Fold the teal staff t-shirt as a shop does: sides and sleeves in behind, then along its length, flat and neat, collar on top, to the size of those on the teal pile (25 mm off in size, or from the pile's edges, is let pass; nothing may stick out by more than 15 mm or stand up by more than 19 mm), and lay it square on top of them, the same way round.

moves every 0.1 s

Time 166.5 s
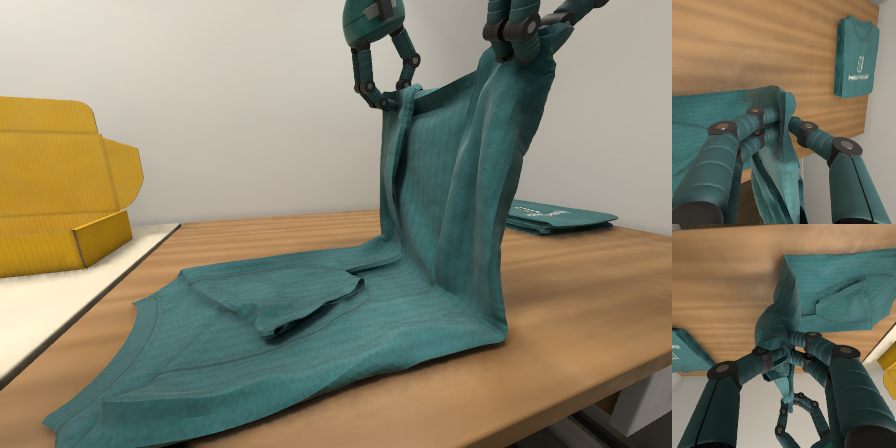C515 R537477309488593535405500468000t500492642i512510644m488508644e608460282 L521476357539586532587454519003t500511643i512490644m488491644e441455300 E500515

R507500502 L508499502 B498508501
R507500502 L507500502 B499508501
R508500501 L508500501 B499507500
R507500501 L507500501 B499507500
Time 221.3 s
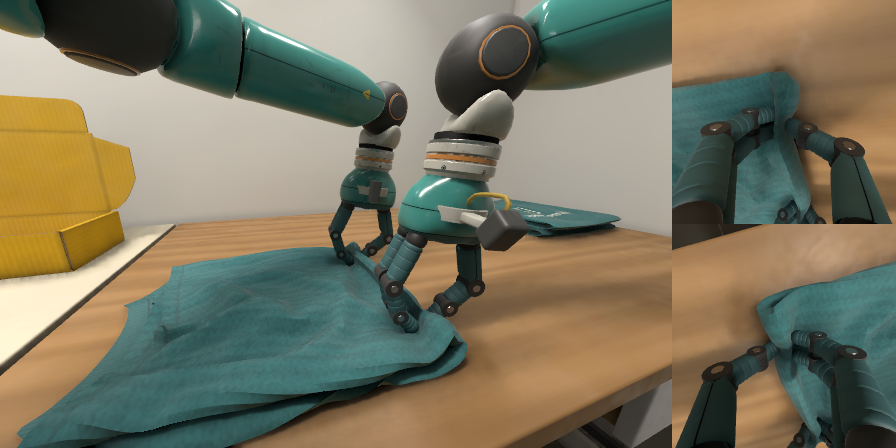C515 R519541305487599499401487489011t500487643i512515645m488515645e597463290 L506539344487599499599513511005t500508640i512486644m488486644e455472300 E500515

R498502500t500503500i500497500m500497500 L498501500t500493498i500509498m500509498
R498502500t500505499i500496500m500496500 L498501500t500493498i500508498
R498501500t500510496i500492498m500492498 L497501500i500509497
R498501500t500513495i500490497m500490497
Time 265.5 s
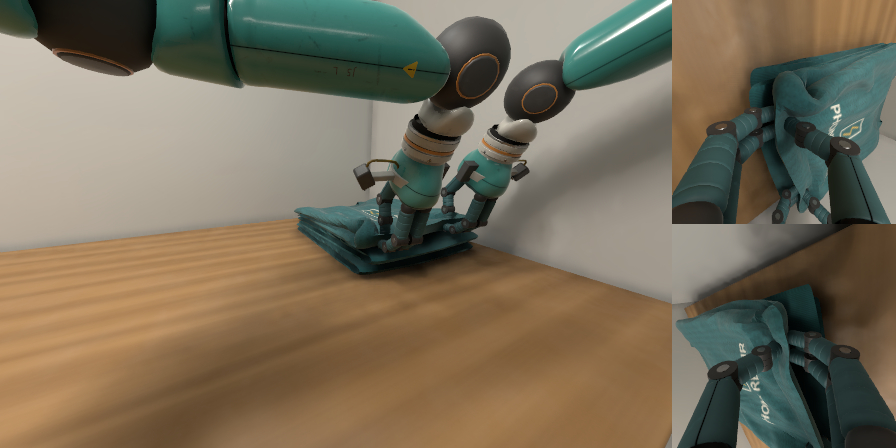C515 R553530364486585550524552418002t500491643i512510645m488511645e604447282 L518529341485586550476448582003t500508642i512487646m488488646e453472300 E500515

R501499499t500491502i500507501m500506501 L501498498t500510503i500496500m500495500
R501499498t500488502i500510501m500509501 Lt500513503i500493500m500492500
Rt500489503i500509502 L501498498t500511503i500493501
R500498499t500490502i500507501m500508501 L501499498t500510501i500493500m500493500
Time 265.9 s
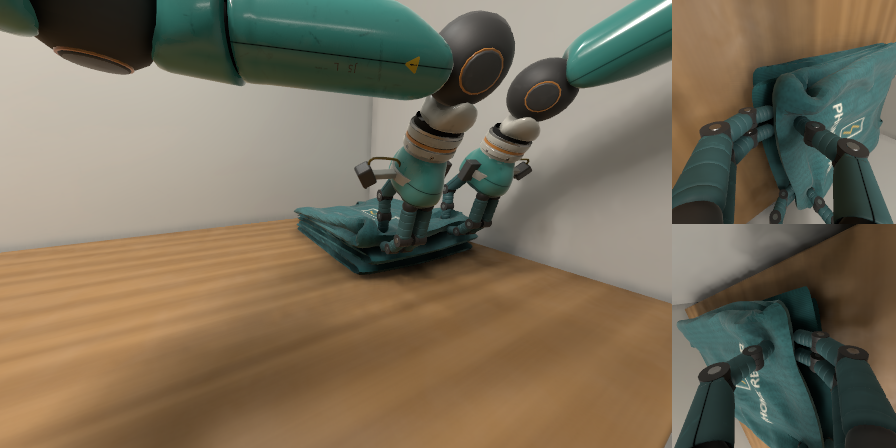C515 R554530363486585550524552418023t500479646i512519647m488519646e605446282 L518528340485586549476449582022t500521646i512481646m488481646e453471300 E500515

R500498498t500495500i500505500 L501499499t500505500i500496500m500496500
Rt500497500i500504500m500504500 L501499499t500503499i500496500m500496500
R501499498t500498500i500503500m500503500 L501498498t500503500i500496501m500496501
Rt500497500i500503500m500503500 L501498498i500496500m500496500
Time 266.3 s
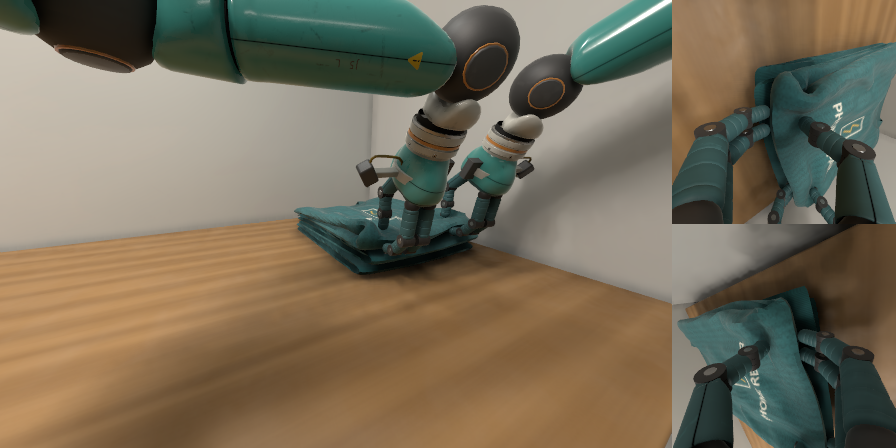C515 R554529363486585550524552418032t500475646i512524647m488524647e605446281 L518527339485586549476449582032t500525645i512476647m488476647e453471300 E500515

R501499498 L501499499i500497500
R501499498i500502500 L501499498
R502499497m500501500 L502499497t500501500m500499500
R503499495i500501500m500501500e500495498 L503499495
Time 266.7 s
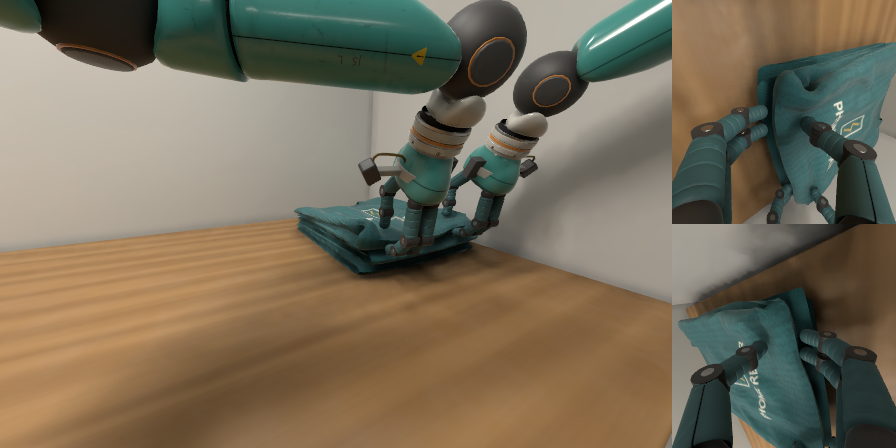C515 R555529361486585550524552418036t500473646i512526647m488526647e606446280 L519527338485586549476449582036t500527646i512474647m488474646e453471300 E500515

R504499493t500499500i500501500m500501500e502494496 L504499493t500501500i500499500m500499500
R504497491m500501500e507498493 L504498492t500501500
R506496490e509498491 L505496490
R506496488 L506495489
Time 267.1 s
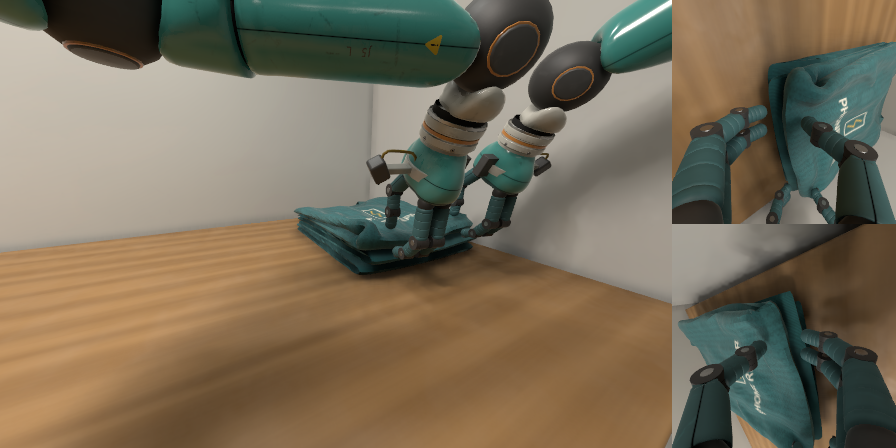C515 R557527357486585550524552418037t500472646i512526647m488526647e609444277 L521526334485586549476449582037t500528646i512473647m488473646e455471300 E500515

R504493488 L505493489
R503492489 L504492489
R501490490 L504490490
R500489491499500500500 L503489492
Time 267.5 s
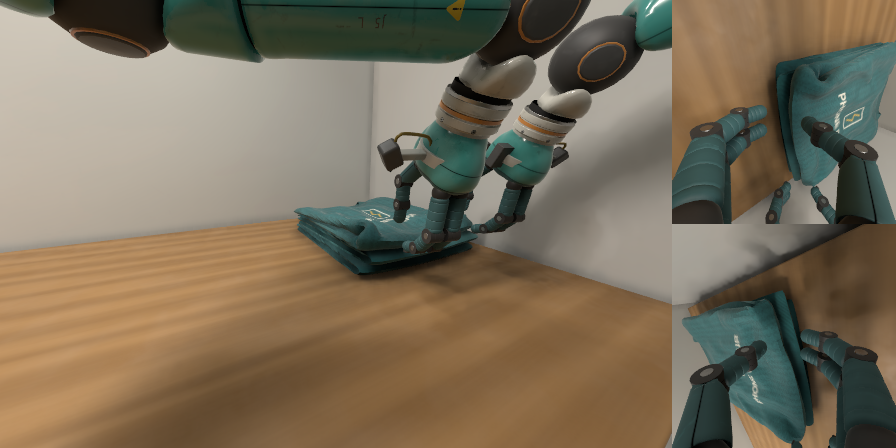C515 R558524353486586550524552418037t500472646i512526647m488527647e612442273 L523522330485586549476449582037t500528646i512473647m488473646e456469299 E500515

R500488493498500499500 L501489494499500500500
R498488495498500499500 L500488496498500499500
R497488497497500499500 L499487498497500499500
R496487499497500499500 L498486501497500499500
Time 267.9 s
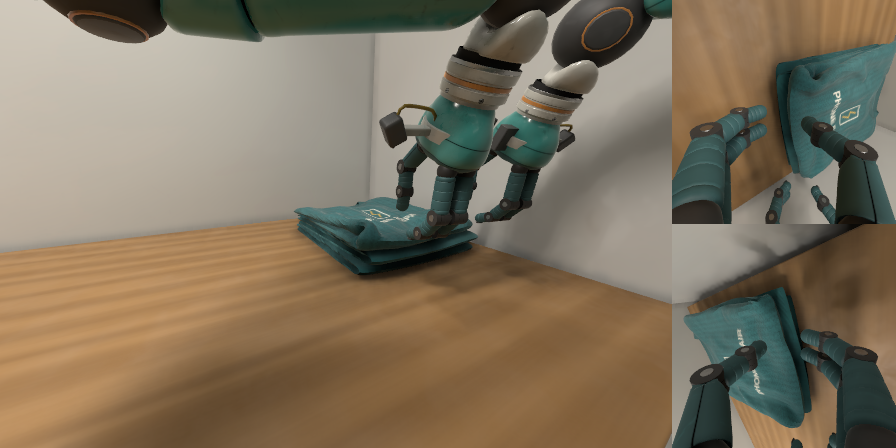C515 R557518351487587547525549416037t500472646i512526647m488527647e613440272 L523517328486587547475451584037t500528646i512473647m488473646e456466299 E500515

R495486501497500499500 L497486502497500499500
R495486502497500499500 L496487503497500499500
R495486503497500499500 L496487504497500499500
R495488504497500499500 L497487505497500499500
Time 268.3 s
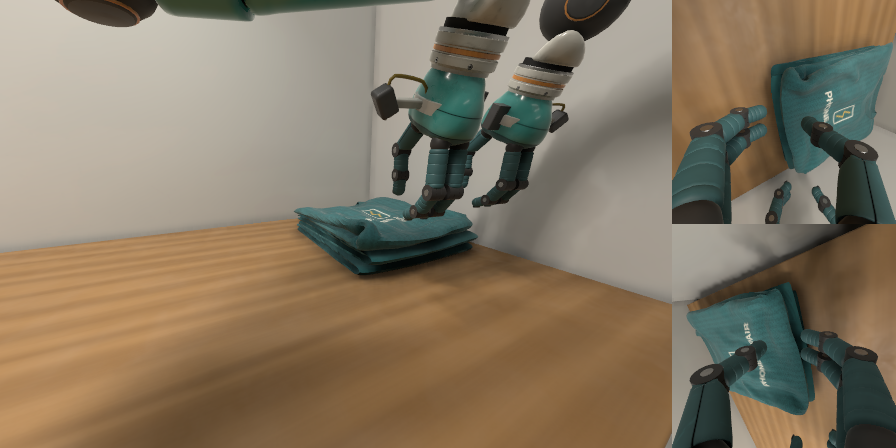C515 R555512352488590543525544414037t500472646i512526647m488527647e610438273 L522511330488590543475456586037t500528646i512473647m488473646e454463300 E500515

R495489504497500499500 L496488505497500500500
R495490503498500500500e492493504 L496490504498500500500
R496492503498500500500 L497492503498500499500
R498494502 L498495502
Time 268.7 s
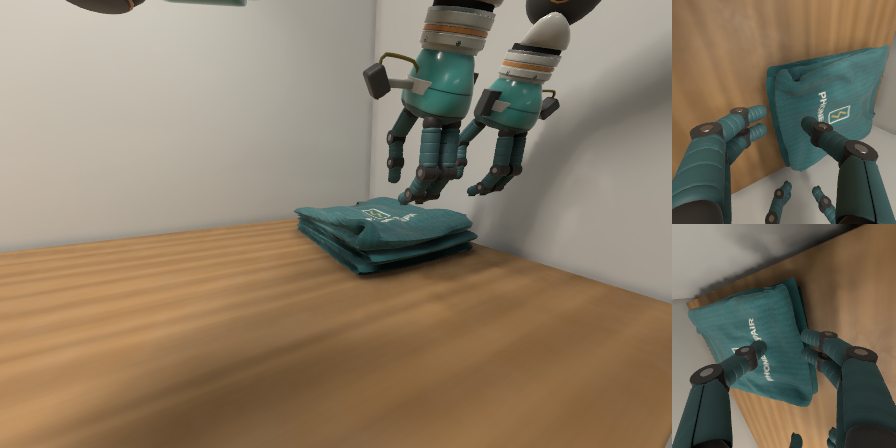C515 R553508353489591540526541413037t500472646i512526647m488527647e607435274 L520507331489591539474459588037t500528646i512473647m488473646e453461300 E500515

R499496501 L499497502
L500498501
hold
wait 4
R500501500
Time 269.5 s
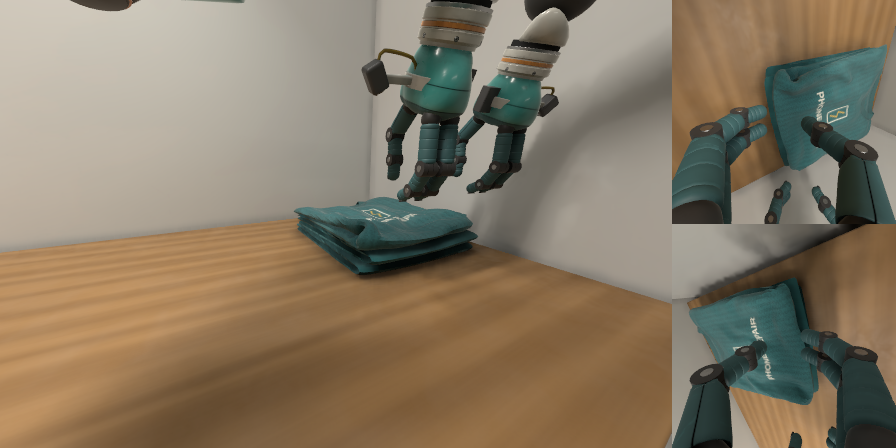C515 R553507353489591540526541413037t500472646i512526647m488527647e607435274 L520506331489591539474459588037t500528646i512473647m488473646e452460300 E500515

hold
hold
hold
R499500500499501500500t500499500i500501500m500501500 L500500501
R499500500499502500500t500497500i500503500m500503500 L499500502499500500500
